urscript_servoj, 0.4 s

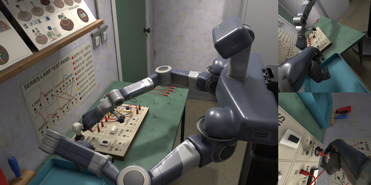R joints 16 82 -93 61 59 -37 -20, 710 -21 99, 57 -25 -78, 39 92 0, 0, tips 18 36 105, 19 56 107, 7 45 63, -10 43 56, -22 42 50. L joints 43 87 -77 52 117 -95 -83, 554 260 162, 0 0 -100, 9 100 0, 15, tips 17 -26 106, 18 -67 108, 7 -44 74, -10 -40 66, -21 -39 60. Torso joints 572. Base. Camera 115 840 874, 29 -82 -50, -95 -30 -5
servoj([0.2730, 1.4352, -1.6197, 1.0712, 1.0305, -0.6380, -0.3502]) # right
rq_move(255) # right
set_thumb([0.018, 0.036, 0.105]) # right
set_index([0.019, 0.056, 0.107]) # right
set_middle([0.007, 0.045, 0.063]) # right
set_ring([-0.010, 0.043, 0.056]) # right
set_little([-0.022, 0.042, 0.050]) # right
servoj([0.7565, 1.5199, -1.3370, 0.9101, 2.0354, -1.6642, -1.4476]) # left
rq_move(216) # left
set_thumb([0.017, -0.026, 0.106]) # left
set_index([0.018, -0.067, 0.108]) # left
set_middle([0.007, -0.044, 0.074]) # left
set_ring([-0.010, -0.040, 0.066]) # left
set_little([-0.021, -0.039, 0.060]) # left
set_torso([0.572])
set_base([0.000, 0.000, 0.0000])

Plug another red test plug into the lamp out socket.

servoj([0.3218, 1.3816, -1.6145, 1.0361, 1.2895, -0.4701, -0.8634]) # right
set_thumb([0.020, 0.048, 0.099]) # right
set_index([0.022, 0.043, 0.099]) # right
set_middle([0.007, -0.044, 0.073]) # left
set_base([0.000, 0.000, 0.0004])
